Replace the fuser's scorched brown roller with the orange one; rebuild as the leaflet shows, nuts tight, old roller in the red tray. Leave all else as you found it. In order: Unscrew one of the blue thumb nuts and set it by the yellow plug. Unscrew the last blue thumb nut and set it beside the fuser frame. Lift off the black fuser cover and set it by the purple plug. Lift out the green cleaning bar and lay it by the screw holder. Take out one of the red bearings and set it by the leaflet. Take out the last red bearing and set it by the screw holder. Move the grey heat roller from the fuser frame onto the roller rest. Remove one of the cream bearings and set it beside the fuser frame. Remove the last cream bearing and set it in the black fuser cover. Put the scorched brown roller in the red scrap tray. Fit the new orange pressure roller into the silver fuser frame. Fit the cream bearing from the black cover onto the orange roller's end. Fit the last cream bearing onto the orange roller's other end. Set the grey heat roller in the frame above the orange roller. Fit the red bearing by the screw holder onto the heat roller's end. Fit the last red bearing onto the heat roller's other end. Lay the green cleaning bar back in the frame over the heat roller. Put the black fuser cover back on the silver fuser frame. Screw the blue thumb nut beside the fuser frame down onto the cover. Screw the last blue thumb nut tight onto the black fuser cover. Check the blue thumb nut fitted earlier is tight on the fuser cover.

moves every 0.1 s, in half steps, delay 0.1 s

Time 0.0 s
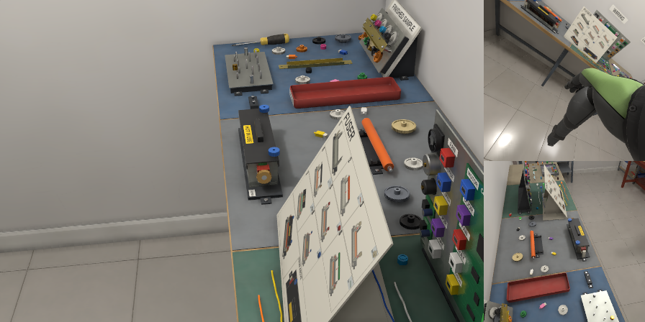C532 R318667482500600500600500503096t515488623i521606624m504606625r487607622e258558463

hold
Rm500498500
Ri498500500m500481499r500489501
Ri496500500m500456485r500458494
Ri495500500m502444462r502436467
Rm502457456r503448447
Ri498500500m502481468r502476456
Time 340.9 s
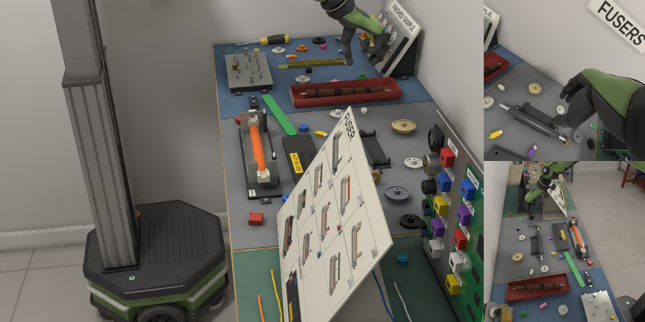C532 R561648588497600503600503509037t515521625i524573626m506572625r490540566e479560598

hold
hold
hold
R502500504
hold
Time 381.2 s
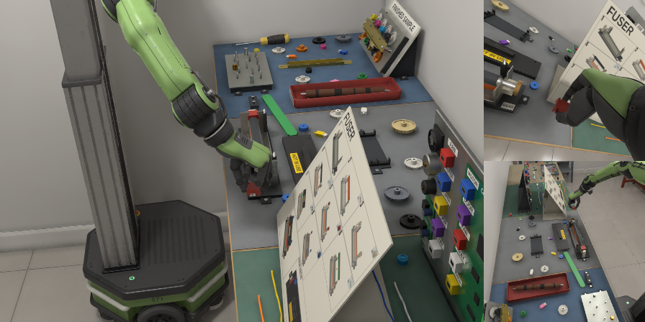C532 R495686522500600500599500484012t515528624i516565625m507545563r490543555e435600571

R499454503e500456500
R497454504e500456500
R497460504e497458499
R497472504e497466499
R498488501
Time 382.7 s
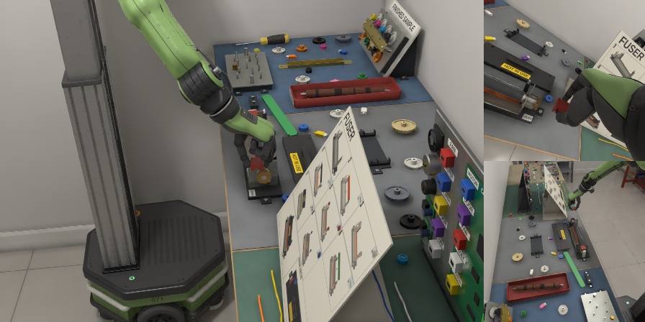C532 R498682537498600502600502497012t515528624i516565625m507545563r490543555e435586571

R508522557499488498500
R507516542497492499500
R505512529497496499500
R504508520499498498500
R502504512
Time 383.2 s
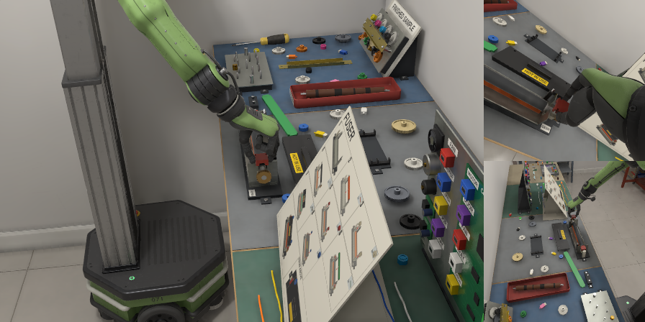C532 R500687550499600500600501505012t515528624i516565625m507545563r490543555e434586571

hold
Rt502515496i501487496
hold
hold
R502500499
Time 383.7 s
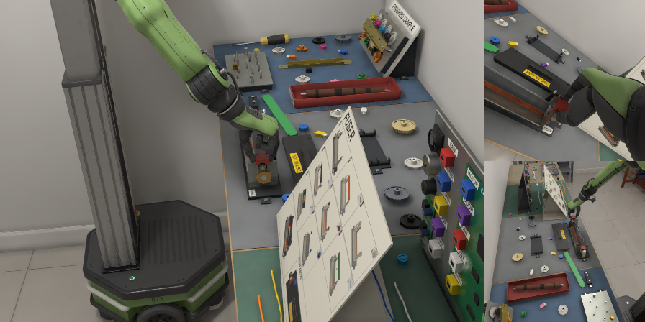C532 R500687551500600500600500506012t515528624i515565625m507545563r490543555e433586571

R503498501
R503498501
hold
hold
R500502500
R500508500
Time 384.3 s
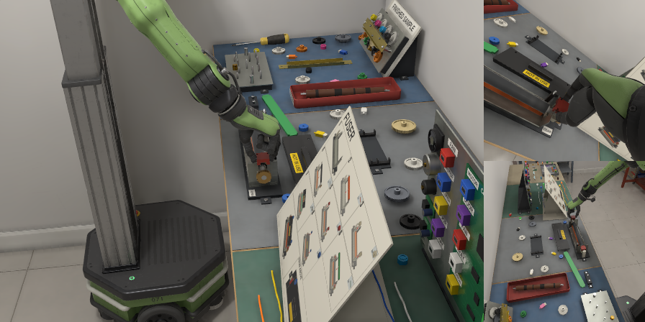C532 R501687551500600500600500506012t515528624i515565625m507545563r490543555e434586571

R500514500e500514500
R500510500
hold
hold
hold
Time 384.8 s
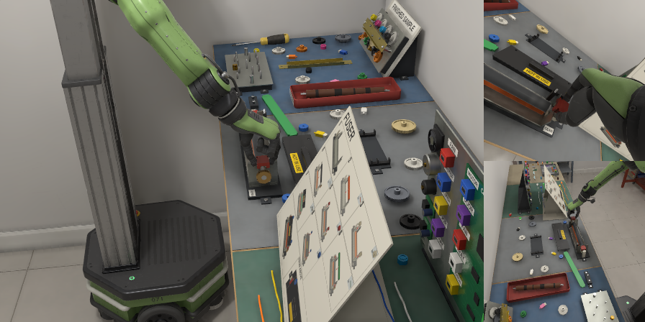C532 R501689550500600500600500506012t515528624i515565625m507545563r490543555e434589571

hold
R500508500e500508500
R500520500e500520500
R500528500e500528500
R502524499e500526500
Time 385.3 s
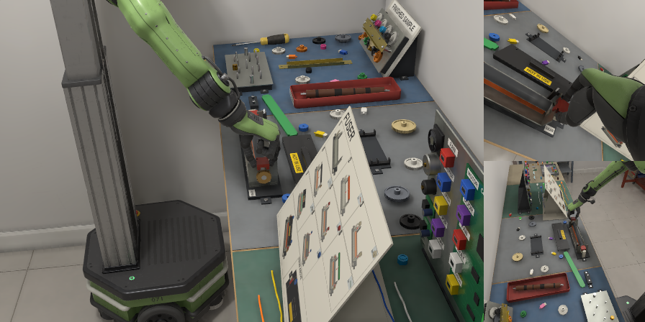C532 R501691551500600500600500506012t515528624i515565625m507545563r490543555e434591571

R502512499
hold
hold
hold
Rt501511497i502490498
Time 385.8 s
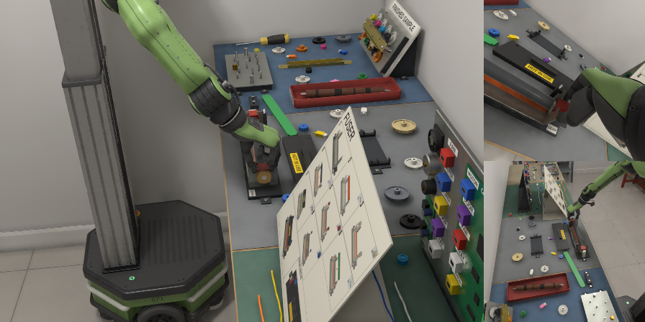C532 R501695551500600500600500506012t515528624i515565625m507545563r490543555e434594571

Rt500504499i500497499
Rt500499500i500501500
Rt500498500i500502500
Rt500497500i500503500
Rt500496500i500504500
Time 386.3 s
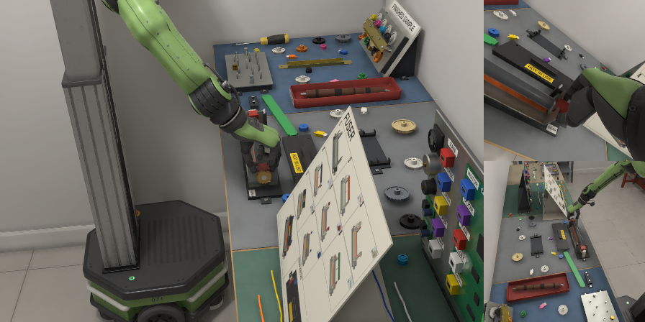C532 R501695551500600500600500506016t515525624i515568625m507545563r490543555e434594571

Rt500496500i500504500m500499505r500498505
Ri500503500m500498507r500499505
Ri500502500m500499509r500499505
Rt500499500r500499506
R500498500501498502500m499501504
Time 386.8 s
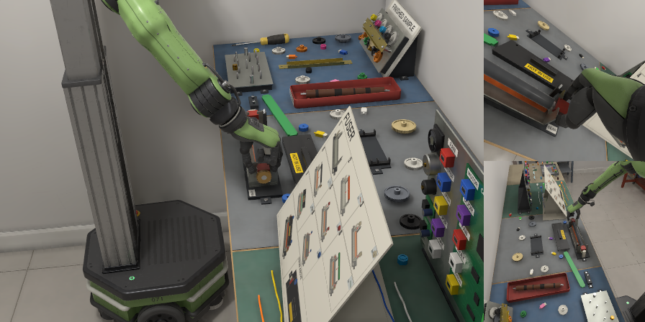C532 R501695550500600500600500506021t515521624i515572625m507543571r490541561e434594571

R502482499511492503500r500499504
R503466501519488506500m500500502r500500502
R502474499514492504500m500500501
R500490500504498503500
hold
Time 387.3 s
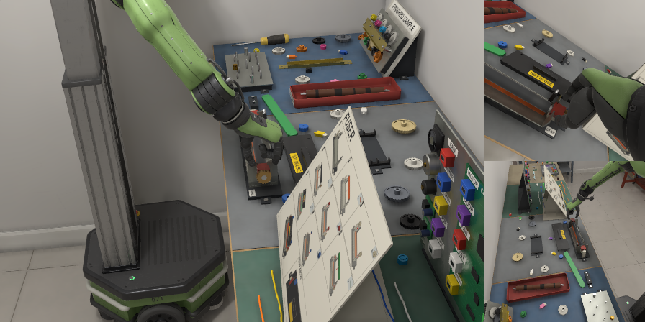C532 R501690551497600509599502512022t515521624i515573625m506543574r490540566e437592571

hold
hold
Rt500496501i500505501m500500504
Rt500486502i501516502m499504522
Rt500475501i504522501m498527544
Rt500472498i506525498m499552545
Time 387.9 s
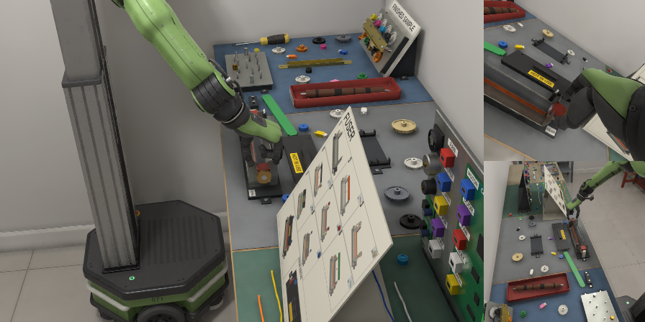C532 R501690551496599509599503512029t515517625i515579627m506543580r490540566e437591571

Rt501480497i505517497m499553529
Ri505511497m502540508
Ri503504499m502519500
hold
R501496502t500503501i501493501m501495500
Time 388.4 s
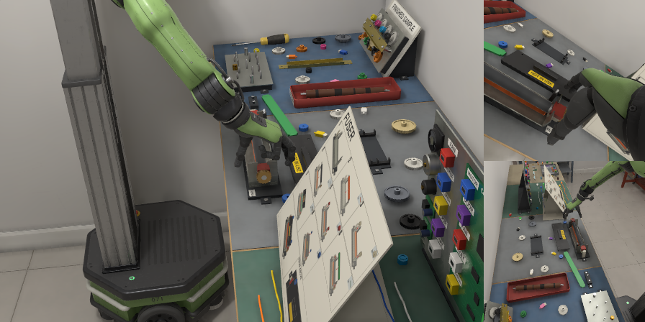C532 R501690551496600509599503512096t515489623i523605624m506604625r490540566e437591571

R514488504t499511501i500484501m500488500
R530482509499498498500m500488500
R552478529498496496500t500512500i500488500m500488500
R566474551497496495500t500510500i500488500m500488500
R569474569497498495500t500512500i500487500m500488500
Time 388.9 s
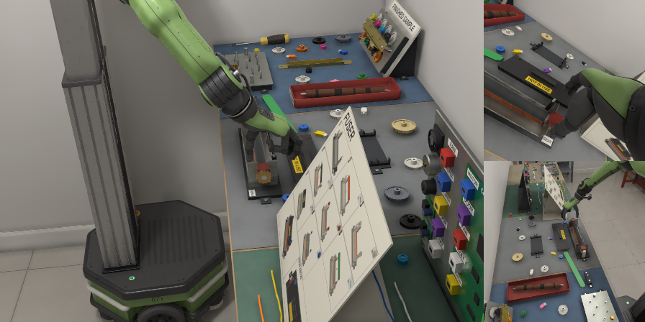C532 R507686553497600508599501513076t515500625i523590625m506592625r490540566e440589572

R563476582497498495500t500513500i500488500m500488500
R551480590497496495500t500511500i500495500m500490500
R539484597500496496500t500509500i500496500m500495500
R530486602500496496500t500503500m500496500
R521486602500496496500t500503500
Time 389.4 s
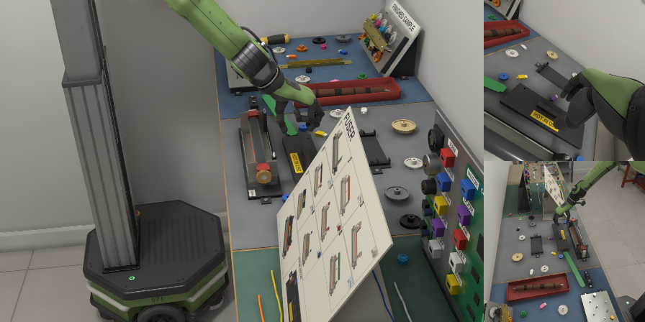C532 R523681576501600506599498516044t515517625i523575625m506576625r490540566e449581574

R512484605498496496500i500498500
R503480606498496496500t500507499i500496500m500496499r500500498
R495476605498496496500t500501500i501500500m500501500r500500501
R490472603498496496500m500501500r500500501
R485468602498494496500r500500501
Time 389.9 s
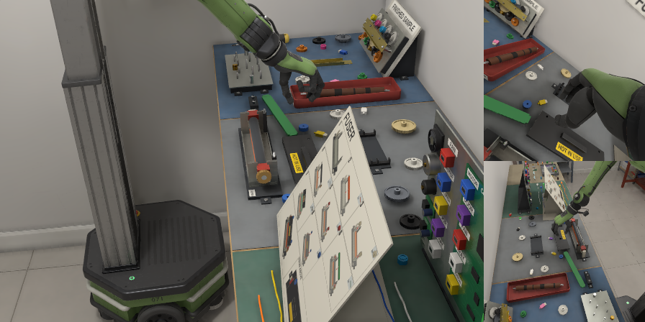C532 R525675607505600504598494520035t515522624i524572625m506573625r490540566e458572579

R478464598498494496500i500501500
R474460594498496496500
R469456590500496496500
R465454583500494496500
R464456572498494496500
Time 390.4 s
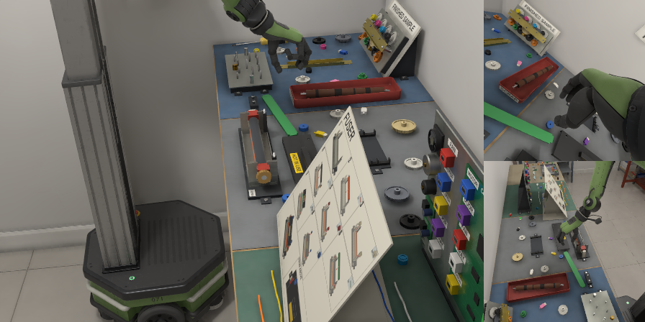C532 R520666630508600502597492524039t515520625i524573625m506574625r490540566e464563585

R471474547
R478494523499498503500
R489504506499500503500
hold
hold
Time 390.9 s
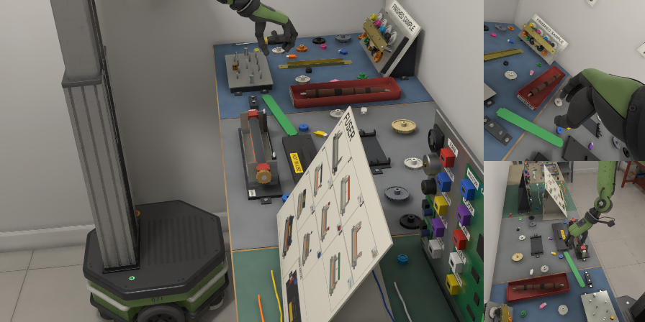C532 R513660641509600501596491526039t515520625i524573625m506574625r490540566e469557590

hold
hold
R500506500e500506500
R500518500e500518500
R500530500e500530500
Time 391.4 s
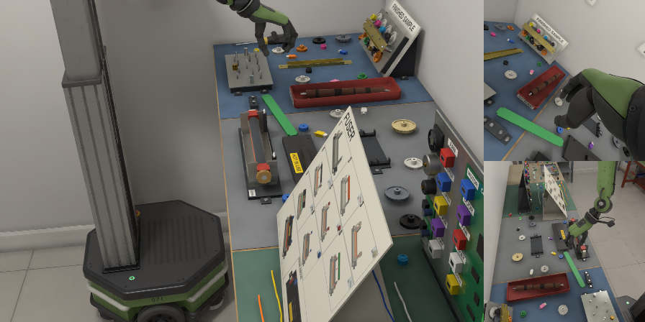C532 R513661641509600501596492526039t515520625i524573625m506574625r490540566e469557590

R501540502e502536504
R501550502e505542504
R501556502e507544505
R501552502e505544504
R500550504e504542503
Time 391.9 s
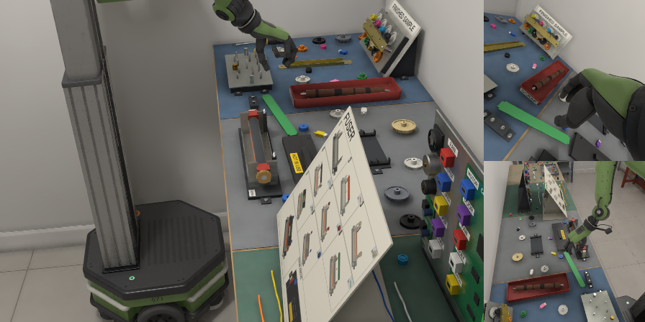C532 R513672641507600501596493526039t515520625i524573625m506574625r490540566e470568591

R500546504e501542502
R500546504e499544498
R501548502e499544498
R501550502e500544500
R502548504e501544502
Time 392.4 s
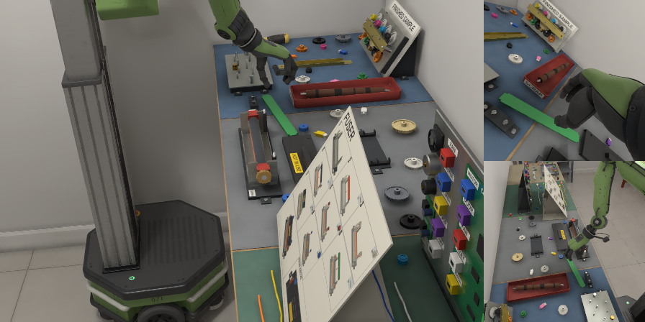C532 R513685641507600501596493526039t515520625i524573625m506574625r490540566e470580591

R502546504e500544500
R502546504e500544500
R501546502e499544498
R501544502e497544499
R499538503e493544495
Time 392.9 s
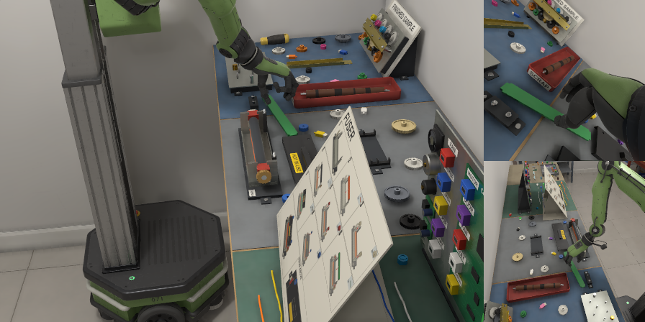C532 R513697641507600501596493526039t515520625i524573625m506574625r490540566e470593591

R499526503e495532496
Re497514499
hold
hold
hold
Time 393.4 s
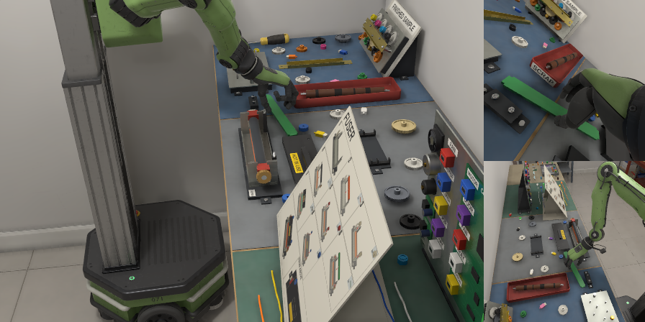C532 R513703641509600501596492526039t515520625i524573625m506574625r490540566e469599590

R503512501499500507500
R504522503498500513500
R503522505498498513500
R502518504499500510500
R500510500
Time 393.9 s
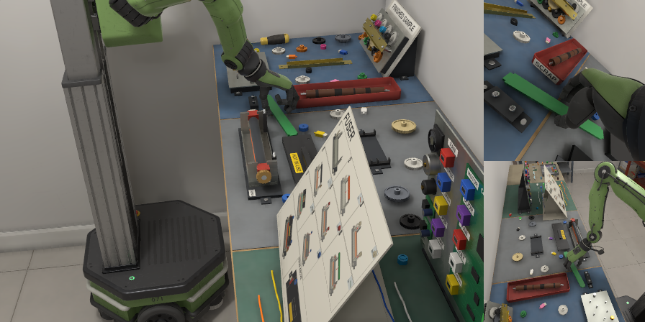C532 R513706642502600500596498527039t515520625i524573625m506574625r490540566e475597596

hold
hold
Rt500505500i500496500m500496500
Rt500506500i500495500m500490500
Ri500495500m500493500
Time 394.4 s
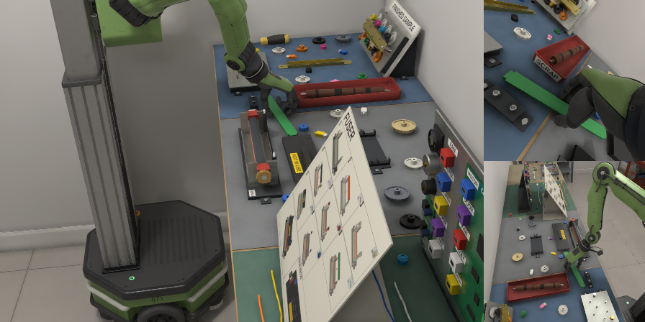C532 R513707642500600499596501526035t515522625i524572625m506572625r490540566e477597599

Rt500505500i500495500m500495500
Rt500505500i500495500m500501500
Rt500503499i500499499m500498499
Rt501507498i499498499m500496499r500500498
Rt501509497i499497499m500494498r500500497
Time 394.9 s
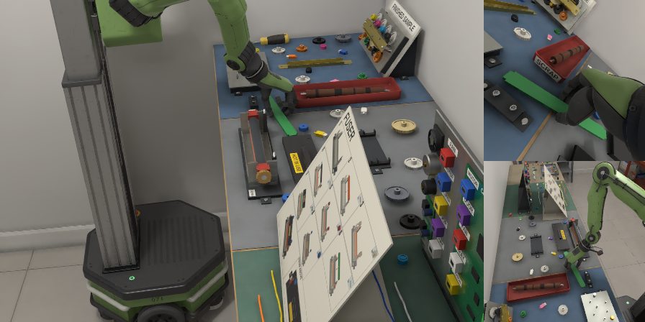C532 R513707642500600499596501526025t515527624i524567625m506567625r490540566e477597598

hold
Rt500509498i499495499m500494498r500500497
Rr500500497
hold
Ri500496499r500500497
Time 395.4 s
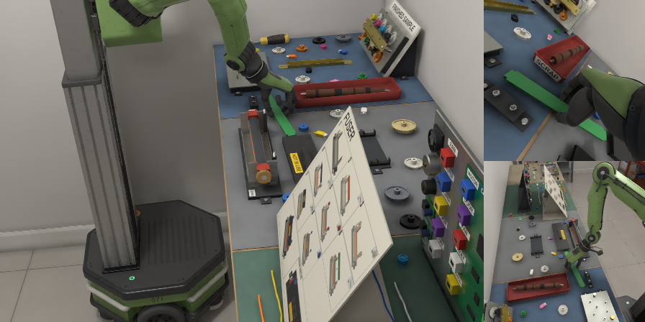C532 R513707642500600499596501526024t515527624i523566625m507566625r490541561e477597598

hold
R498496501
R498486501r500501497e499488498
R500474500e500474500
R500466500e500464500
R500458500r500501499e496462497
